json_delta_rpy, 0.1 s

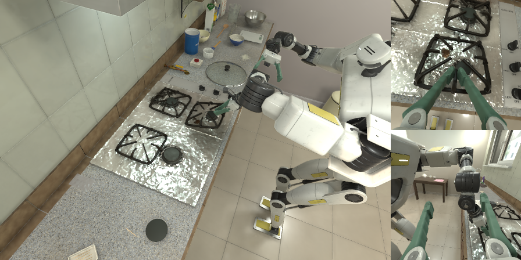R 454 -130 338, -15 99 -7, 96 16 24, 124. L 639 10 88, 60 5 -80, 8 -100 -1, 7. Camera 411 907 991, 24 -60 -76, -90 -44 7

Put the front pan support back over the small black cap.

{"right": {"position": {"x": -0.1, "y": -0.6, "z": 0.0}}, "left": {"position": {"x": -5.1, "y": -6.6, "z": -8.4}, "grip": 0.00}}
